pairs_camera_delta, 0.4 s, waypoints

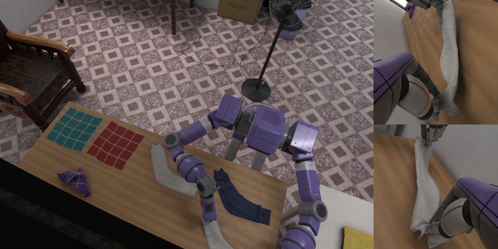R 115 458 1246, -1 52 85, 15 84 -51, 0, tips 15 40 125, 16 53 126, 6 45 63, -10 44 55. L 267 648 1135, -17 75 64, 89 39 -22, 0, tips 15 -40 122, 17 -54 124, 6 -45 62, -10 -43 56. Base. Camera 2184, 1 -52 -86

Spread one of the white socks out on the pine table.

R: position x=-1 y=-61 z=-19 rotation rx=+0.3 ry=-1.6 rz=-2.9 grip=+1 thumb thumb_x=+4 thumb_y=+33 thumb_z=-16 index index_x=+6 index_y=-30 index_z=-16 middle middle_x=+0 middle_y=+0 middle_z=+0 ring ring_x=+0 ring_y=-1 ring_z=+0 | L: position x=+6 y=-67 z=-17 rotation rx=+9.4 ry=+3.4 rz=-4.1 thumb thumb_x=+3 thumb_y=-23 thumb_z=-10 index index_x=+3 index_y=+22 index_z=-10 middle middle_x=+0 middle_y=+0 middle_z=+0 ring ring_x=+0 ring_y=+0 ring_z=+0 | base forward=+0 left=+0 turn_left=+0.0
